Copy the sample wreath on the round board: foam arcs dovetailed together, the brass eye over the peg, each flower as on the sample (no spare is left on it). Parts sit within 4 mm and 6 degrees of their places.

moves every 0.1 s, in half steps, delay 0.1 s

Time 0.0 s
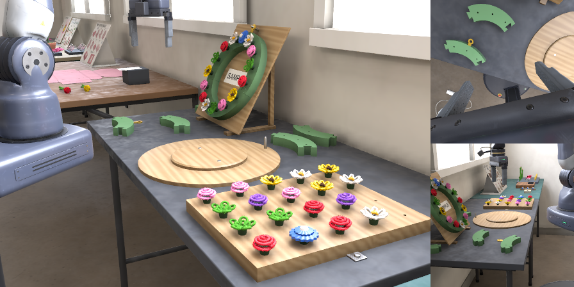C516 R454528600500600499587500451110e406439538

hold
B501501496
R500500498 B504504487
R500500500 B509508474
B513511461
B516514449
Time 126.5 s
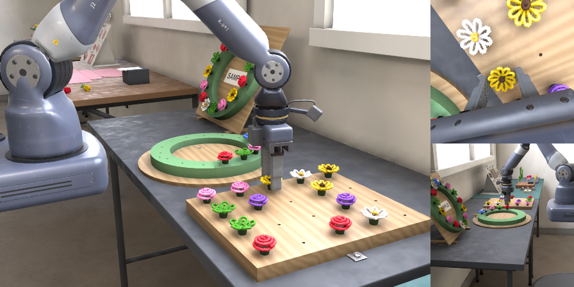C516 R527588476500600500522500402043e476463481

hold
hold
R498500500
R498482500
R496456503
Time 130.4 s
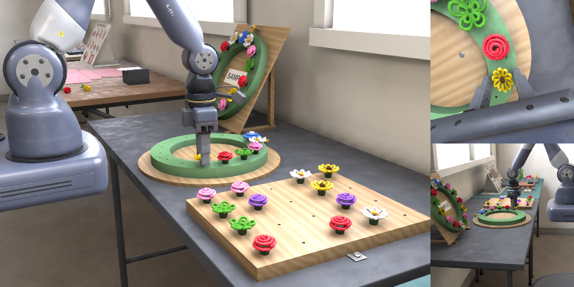C516 R492586509500600499522500403043e459451500

hold
R500494500
R500478500
R499464496
R499462484500502500500
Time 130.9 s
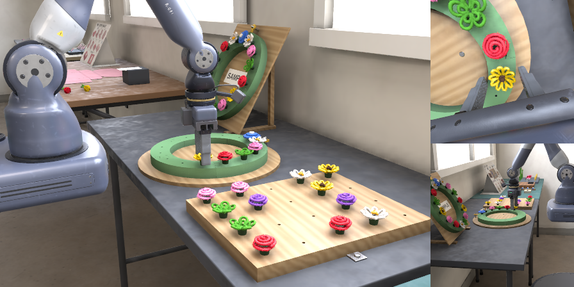C516 R492583509500600500522500403057e455448499

R500470465500504500500
R503482437500508500500
R505494408500512500500
R504500392500514500500
R505500388500514500500
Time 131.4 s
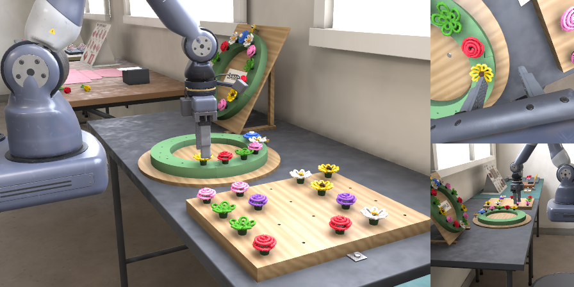C516 R493578493500600500515500401057e452446488

R505498389498512500500
R504500394498512500500
R505502408498512500500
R504506426498510500500
R502512451498506498500
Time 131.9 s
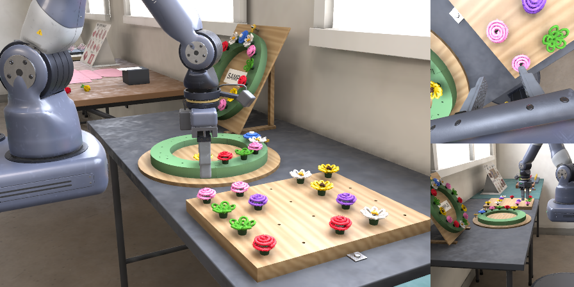C516 R494578468500600501505501400057e453447477

R500516474
R500510490
hold
R500500500
hold
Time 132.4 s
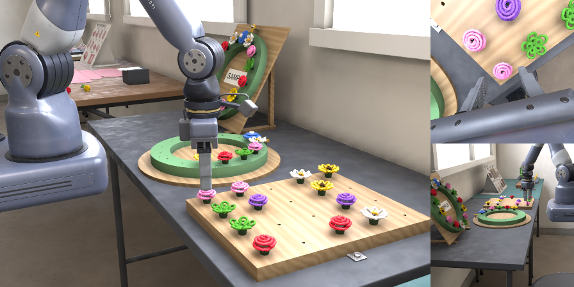C516 R495581461500600500502500400057e455448473

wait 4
R500518498
R500534498
R500536500
R500528500500500500463
R500518500
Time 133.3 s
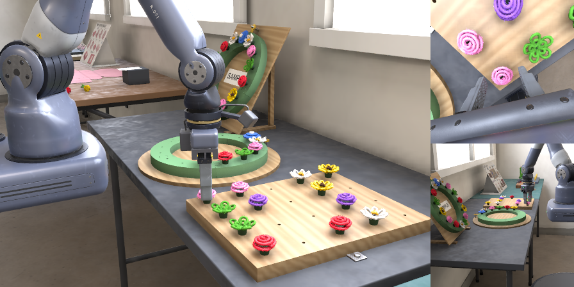C516 R495587461500600500502500400057e461452471

R500508500
R500502500
hold
hold
R498496500
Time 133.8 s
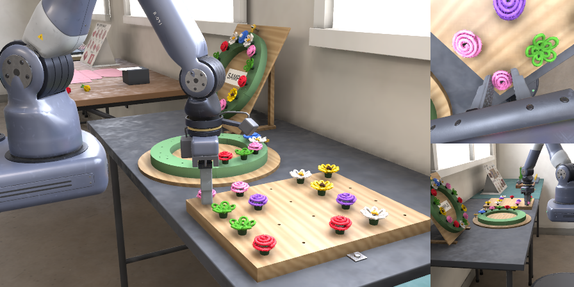C516 R495589461500600500502500400030e462453471

R498476500
R498450502500500500493
R494430521
R485424545
R477446579
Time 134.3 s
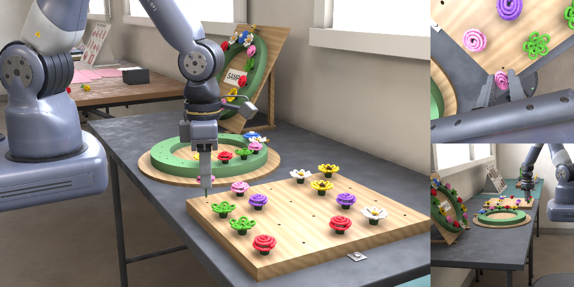C516 R494580463500600500502500400021e454448474

R472476606500502500508
R466494621
R464500624
R466502620
R465504618
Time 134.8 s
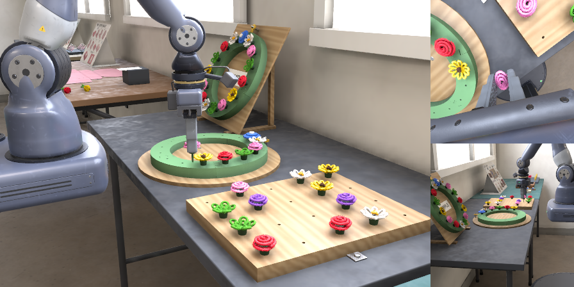C516 R485572493500600498501498400021e441441491

R472514598
R478526575
R489536540
R496540515502500502500
R498536502
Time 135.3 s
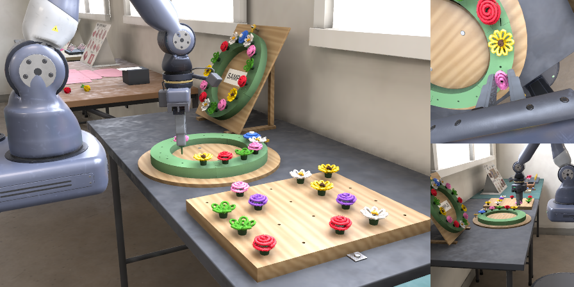C516 R480577513500600499501499400021e444443499

R500530498
R500528498
R500526498
R500516498
R500506498
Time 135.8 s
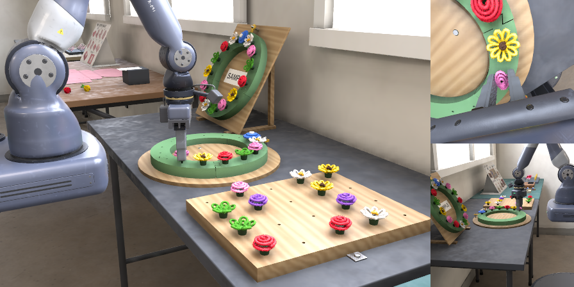C516 R480586513500600499502499400021e453448503

hold
hold
R500500500500500500535
hold
hold
hold
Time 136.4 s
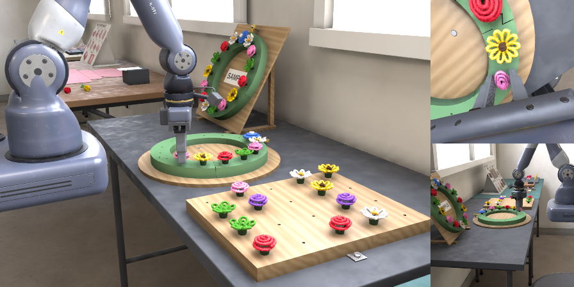C516 R480587513500600499501499400031e454448503

hold
hold
hold
hold
R500486498
R500466498
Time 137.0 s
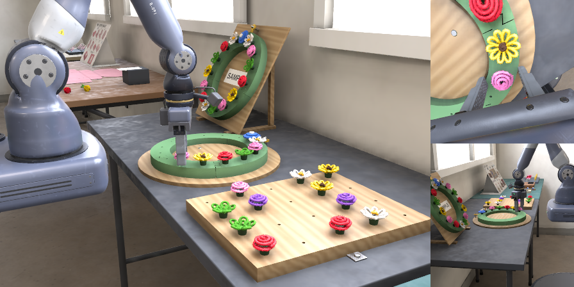C516 R480587513500600499501499400056e454448503

R502458487
R509464468500502500500
R520476440500506500500
R529490408500508500500
R535498386500510500500
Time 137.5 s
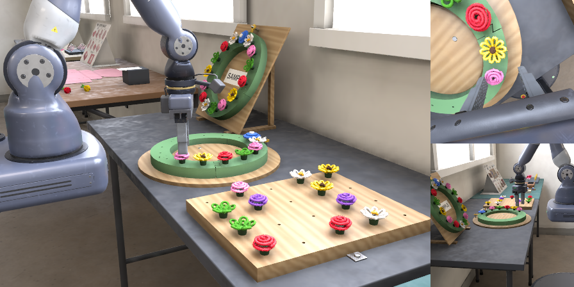C516 R483578504500600500499500400056e447444493

R538500380500510500500
R540500379498510500500
R538500378498510500500
R538500378498510498500
R538500380498512498500
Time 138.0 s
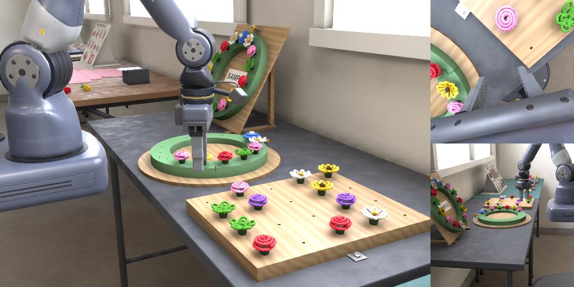C516 R492578475499600501490501400056e452446480

R535502386498510500500
R532504401498508500500
R524508427498506500500
R514514453498504500500
R508514476
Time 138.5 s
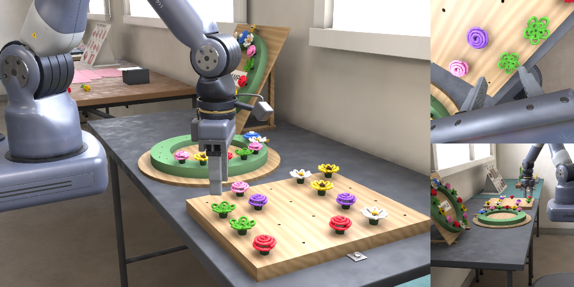C516 R501578448500600501482501402056e457451467

R505508491
hold
hold
hold
R498516502
R498534502
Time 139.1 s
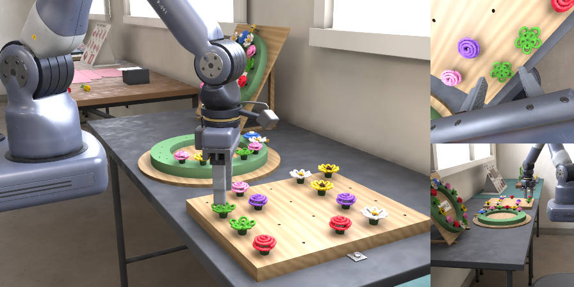C516 R502581445500600500481500402056e459453465

R498538500
R500530500500500500463
R500518500
R500508500
hold
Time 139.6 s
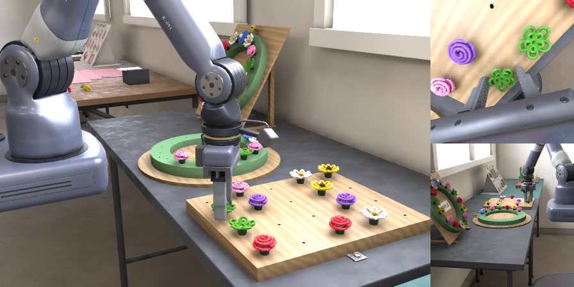C516 R502588445499600500481500402046e464457462

hold
hold
R498496500
R498474500
R499450504
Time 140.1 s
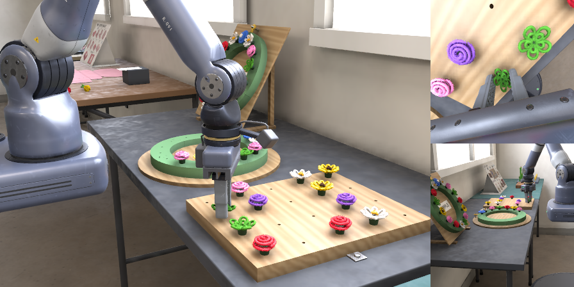C516 R502588445499600500481500402026e464457462

R492428522
R479422546
R467446579500500500494
R457478605
R451494618
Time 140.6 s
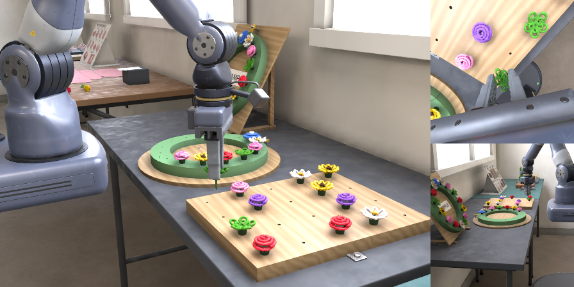C516 R497572457500600499481499402023e449445475

R449498618
R450500620
R450502620
R450502622
R450500620
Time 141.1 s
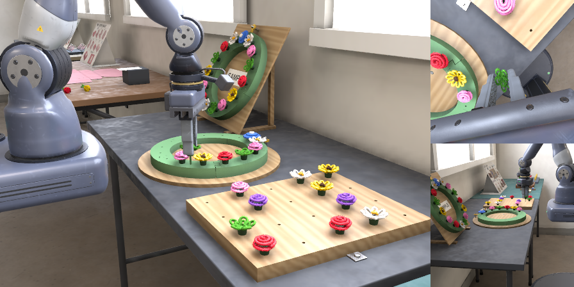C516 R483572489500600499481499402022e440441489

R451500618502500500506
R453504614
R460514596
R468526574
R483534543
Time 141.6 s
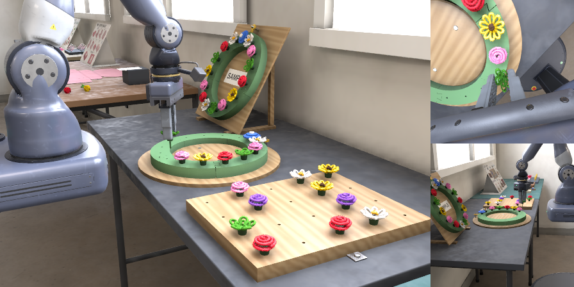C516 R472573516501600498481498402022e436441499

R495538517
R500536502
R500532498
R500530498
R500526498
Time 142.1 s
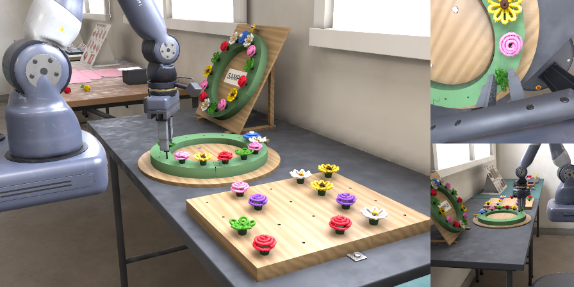C516 R470583522500600499481499402022e445445507

R500516498
hold
hold
R502500500500500500534
hold
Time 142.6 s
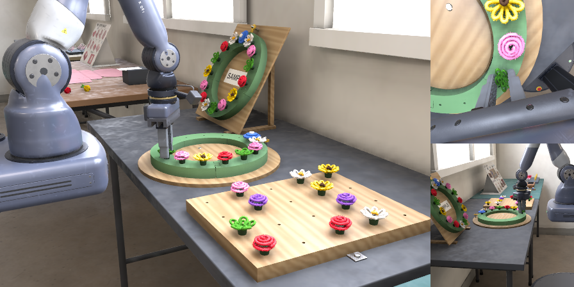C516 R470586522500600499481499402022e448447509

hold
hold
hold
hold
R498496498
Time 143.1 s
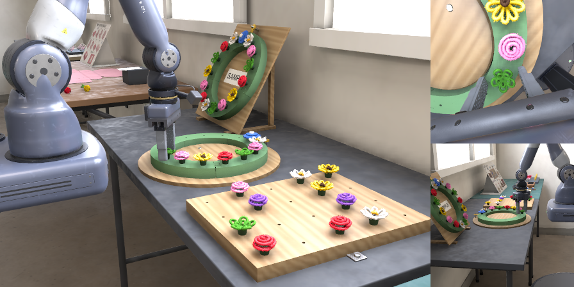C516 R470586522500600499481499402056e449447509

R498478498
R502460498
R519460491500502500500
R539470479500504500500
R569484464500506500500
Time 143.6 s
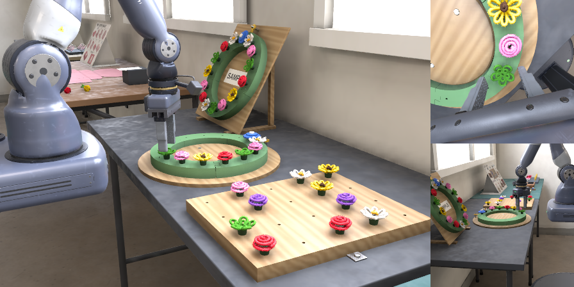C516 R471580521500600499481499402056e443444505

R591494452500508500500
R606500443500508500500
R610500441500508500500
R610500441500510500500
R610500443498510500500
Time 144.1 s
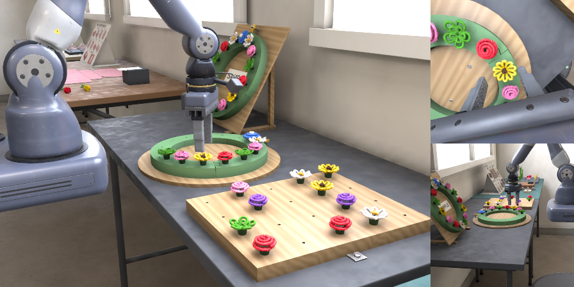C516 R498578507499600500473500404056e457449496

R612500442498510498500
R610500443500508498500
R608498441500508498500
R604498444500508498500
R595502449500508498500
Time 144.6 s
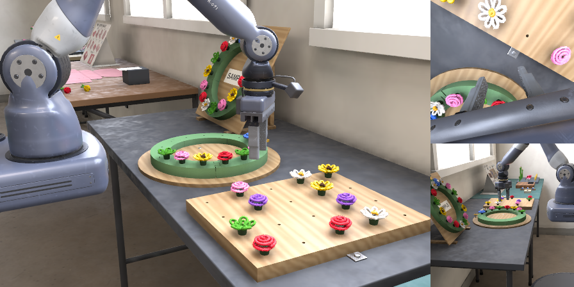C516 R525578493499600500466500406056e469457490

R578504458500508500500
R550510473
R530516485500502498500
R511512494
hold
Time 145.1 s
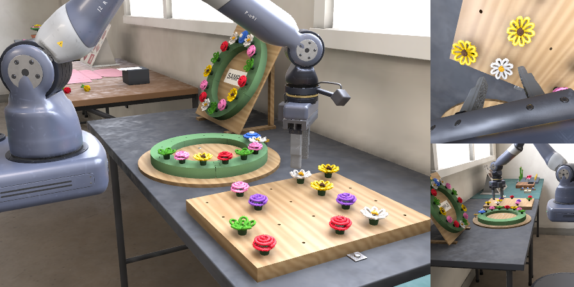C516 R544580484499600500461500408056e480467485

R498498500
hold
hold
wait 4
R496516501
R496532499
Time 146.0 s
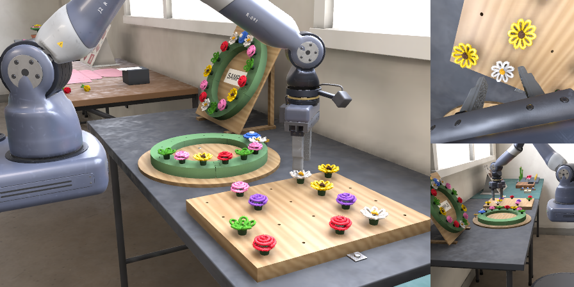C516 R544580484500600500461500408056e480467485

R498538498
R500528500500500500463
R498518500
hold
hold
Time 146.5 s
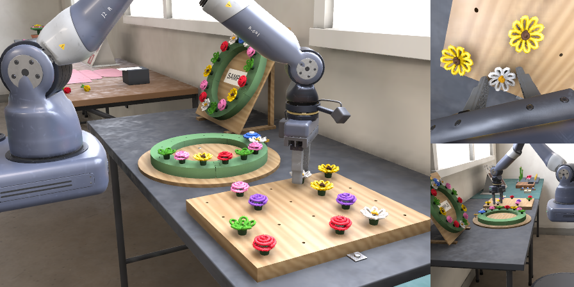C516 R544588484499600500461500408046e483471485

hold
hold
R498498500
R498480500
R498456502
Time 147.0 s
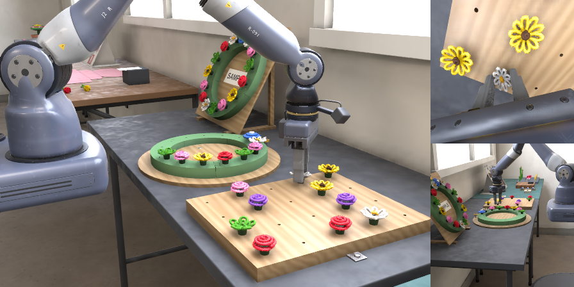C516 R544588484500600500461500408027e483471485

R494432515
R486422535
R475442565
R467470591500500500494
R464490608
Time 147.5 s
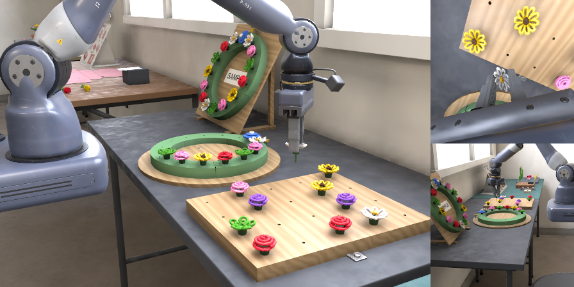C516 R540573494500600500461500408023e473461492

R460496610
R458500613
R460500612
R460500612
R460498610
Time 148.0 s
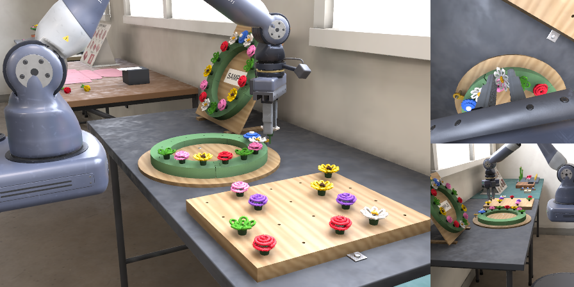C516 R529572525500600499461499408022e468459506

R460498610
R462500610
R463500606
R464502599
R472516576
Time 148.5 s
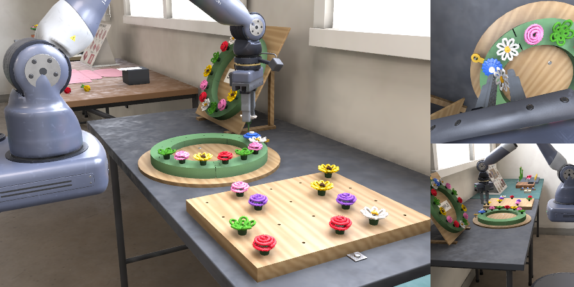C516 R520572552500600499461499408022e464460518

R482532550
R490538524
R497534507500500500500
R500528498
R500524498
